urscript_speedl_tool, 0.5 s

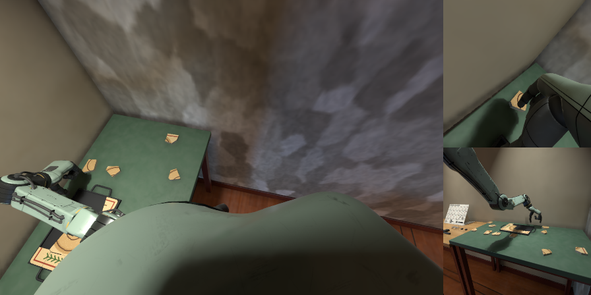R -640 779 316, -4 100 -2, -2 2 100, 54, tips 19 7 149, 19 106 150, 8 53 90, -14 48 79. Base. Camera 849, 0 85 53, 100 0 0

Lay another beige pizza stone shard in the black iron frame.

speedl(in_tool([-0.028, 0.185, 0.029, -0.01, -0.08, -0.16]), a=5)
rq_move(136)
set_thumb([0.000, 0.000, 0.000])
set_index([0.000, 0.000, 0.000])
set_middle([0.000, 0.000, 0.000])
set_ring([0.000, 0.000, 0.000])
set_base([0.000, 0.000, 0.000])
